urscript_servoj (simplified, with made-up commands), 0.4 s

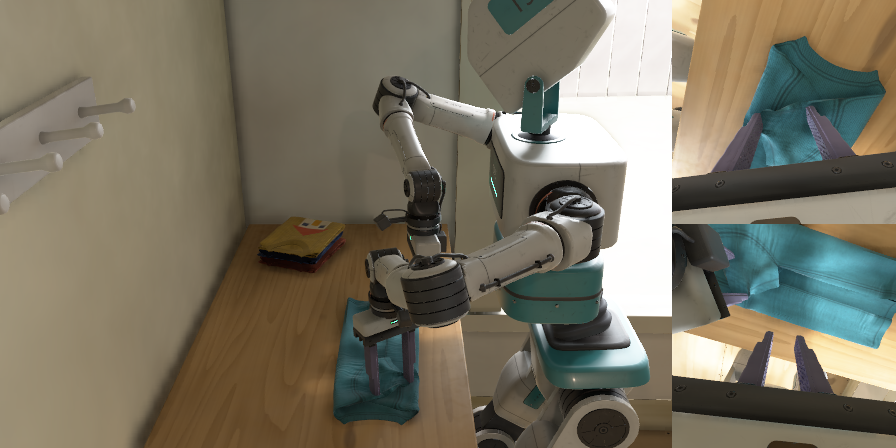R joints 110 4 -106 115 -77 67 -82, 288 45 121, 0 4 -100, 13 -99 -4, 33. L joints 91 45 -112 122 -98 71 19, 350 168 20, -4 -2 -100, 85 53 -4, 66. Torso joints 335. Base. Camera 329 1361 887, 9 -91 -40, -100 -8 -4
right: servoj([1.9213, 0.0690, -1.8484, 1.9999, -1.3524, 1.1647, -1.4299])
right: rq_move(190)
left: servoj([1.5863, 0.7848, -1.9521, 2.1210, -1.7183, 1.2376, 0.3362])
left: rq_move(123)
set_torso([0.335])
set_base([0.000, 0.000, 0.0000])

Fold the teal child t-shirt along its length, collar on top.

left: servoj([1.5900, 0.7863, -1.9463, 2.1243, -1.7016, 1.2430, 0.3325])
set_base([0.000, 0.000, -0.0001])
